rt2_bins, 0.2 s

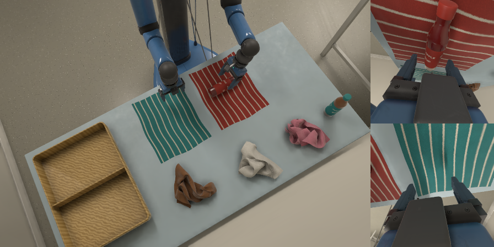R 382 -258 64, 0 0 -100, 0 -100 0, 94. L 452 0 71, 0 -42 -91, 100 0 0, 76. Base. Camera 934 -429 1318, -29 11 -95, 48 88 -4

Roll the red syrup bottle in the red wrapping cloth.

0 128 128 128 128 128 128 0 128 129 132 128 128 128 50 128 128 128
